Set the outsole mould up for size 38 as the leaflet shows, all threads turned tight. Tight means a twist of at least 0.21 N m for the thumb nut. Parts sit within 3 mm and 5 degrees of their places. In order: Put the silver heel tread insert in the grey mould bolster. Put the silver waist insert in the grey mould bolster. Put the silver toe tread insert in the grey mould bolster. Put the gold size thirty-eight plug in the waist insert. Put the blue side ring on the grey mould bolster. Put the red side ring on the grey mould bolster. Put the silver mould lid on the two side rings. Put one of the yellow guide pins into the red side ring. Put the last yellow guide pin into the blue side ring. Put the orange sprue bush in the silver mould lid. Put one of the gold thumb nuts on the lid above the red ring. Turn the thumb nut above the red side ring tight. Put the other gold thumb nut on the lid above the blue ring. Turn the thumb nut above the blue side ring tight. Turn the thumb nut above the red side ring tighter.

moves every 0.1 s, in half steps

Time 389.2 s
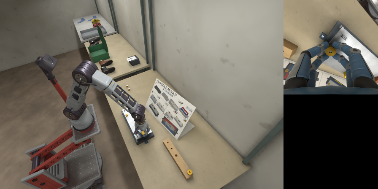C544 R477739396501600502412500547007t518488646i518512646m482511647r482488646e414607412

R500500500500568500500t500501500i500499500m500498500r500501500
R500500500500600500500t500506498i500493498m500491496r500508497
R500498500500616500500t500510495i500487494m500484492r500514493
R500500500500620500500t500509496i500489495m500486494r500512495
R500498500500622500500i500491496m500490496r500510496
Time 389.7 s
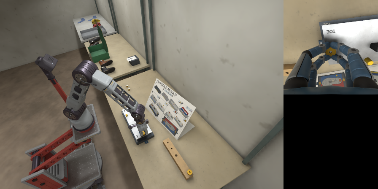C544 R477739396502600500476500597000t519493645i518506644m482506645r482493645e414607412

R500498500500622498500t499504499i500494498m500493498r500507498
R500498500500620498500t499502499i500496498m500495498r500505498
R500498500500620500500t500501500i500497499m500497499r500503499
R500500500500622500500t499500500i500499500m500498499r500502499
R500500500500622500500m500499499r500500499
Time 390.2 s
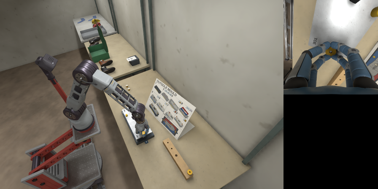C544 R477739396501600498575501566000t519492645i518507645m482508646r482493645e414607413

R500500500502620498500t500499500i500500501r500499500
R500500500500620498500i500501500m500499500
R500500500500622500500t500499501m500500501
R500500500500622500500i500502501r500499501
R500500500500620498500i500502501m500501500
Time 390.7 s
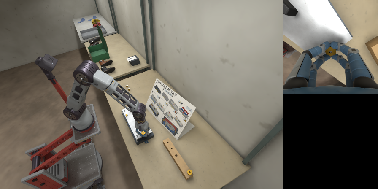C544 R477739396499600498594501465000t519491646i518507645m482508646r482492646e415608413

R500500500500620498500
R500500500502622500500r500499500
R500500500502622500500t500499500
R500500500500620500500
R500500500498620498500
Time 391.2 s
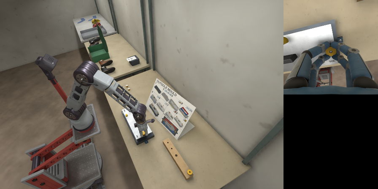C544 R477739397498600500513501401002t519491646i518508646m482510646r482491646e415608412

R498502500500620498500
R498500500500622500500
R498500500500622500500
R500500500500620500500
R500500500500620498500
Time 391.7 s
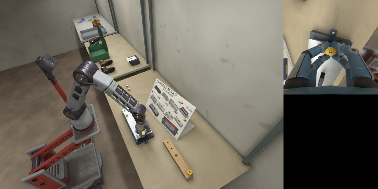C544 R477739396499600502419500442002t519490646i518508646m482509646r482491646e415608412

R500502500500616500500
R498500500500596500500
R500500500500570500500
R500500500500538500500
R500502500500514500500
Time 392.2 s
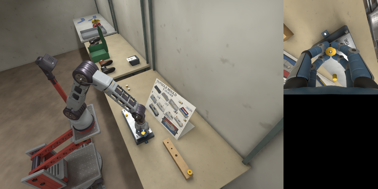C544 R477739396500600502401500512003t519490646i518508646m482510646r482491646e414607412

hold
R500500500
hold
Rt500498500i500503500m500502500r500498500
R500500500500498500500t500495500i500507501m500506501r500494501
R500500500500490500500t500493500i500509501m500508501r500492501
R500500500500474500500i500508501r500492501
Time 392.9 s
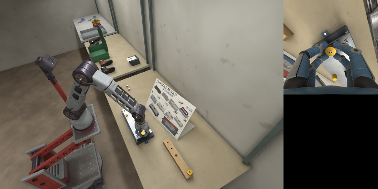C544 R477739396500600502400500508015t519484646i518515647m482515647r482485647e414607412

R500500500500440500500
R500500500500408500500i500502500r500498500
R500500500500392500500
R500500500500388500500
R500500500500386502500
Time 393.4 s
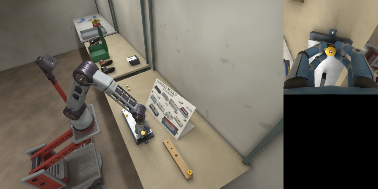C544 R477739396499600502429501430020t519483646i518518647m482518647r482482647e414608412

R500500500500386502500
R500500500500386500500
R500500500500386500500
R500500500500388500500
R502500500500388500500
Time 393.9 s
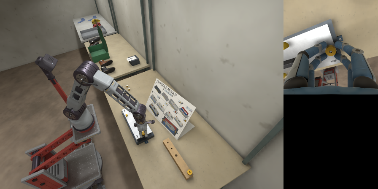C544 R477739396498600500522501402020t519483646i518518647m482518647r482482647e415608412

R500500500500386500500
R500500502500386500500
R500500502500386500500
R500500500498386500500
R500500500498386502500
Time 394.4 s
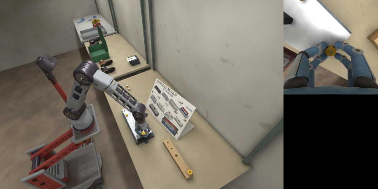C544 R477739396499600498595500468020t519483646i518518647m482518647r482482647e415608413

R500500500500390502500
R500500500500410502500
R500500500500434500500
R500500500500462500500
hold
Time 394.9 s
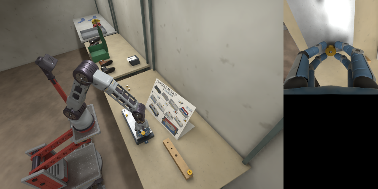C544 R477739396500600498596500528020t519483646i518518647m482518647r482482647e414607413

hold
hold
Rt500503500i500496500m500496500r500504500
R500498502t500505500i500495500m500494500r500506500
R500498502500502500500i500495500
R500500500500504500500m500498499r500502499
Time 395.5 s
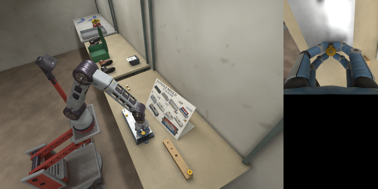C544 R477739397500600498596501528011t519487646i518514647m482513647r482487647e414607413

R500500500500514500500t500506498i500490496m500489496r500510496
R500500500500532500500t500513495i500481491m500480491r500519491
R500500500500568500500t500516492i500476487m500474487r500525487
R500500500500602500500t499508496i500486494m500482492r500516493
R500498500500620498500t499507497
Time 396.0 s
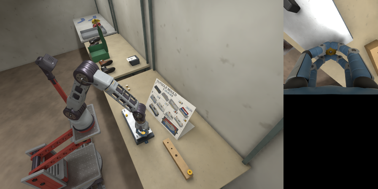C544 R477739396499600498596501472000t519494644i518506644m482505644r482494644e415608413

R500498500500622498500t499505498i500490496m500490496r500510496
R500498500500622498500t500504499i500492497m500492497r500508497
R500498500500624500500t500502499i500494498m500494498r500506498
R500498500500624500500t500501500i500497499m500497499r500504499
R500500500500622498500t499500500i500498499m500498499r500502499
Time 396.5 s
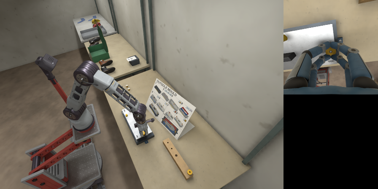C544 R477739396498600500519500402000t519493645i518506645m482506645r482493645e415608413

R500500500500622498500i500499500m500499499r500501499
R500500500502622498500t499499501i500501501m500500499r500499500
R500500500502622500500m500501500
R500500500500624500500t500499501i500502501
R498500500500624500500r500499500
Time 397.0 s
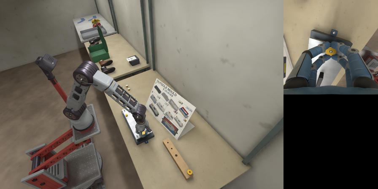C544 R477739396499600502421500439000t519492646i518507645m482508645r482493645e415608412

R498500500500618500500m500501501r500499501
R498500500500596500500t500499500r500499501
R500500500500570500500r500499501
R500500500500538500500
R500502500500514500500i500502500
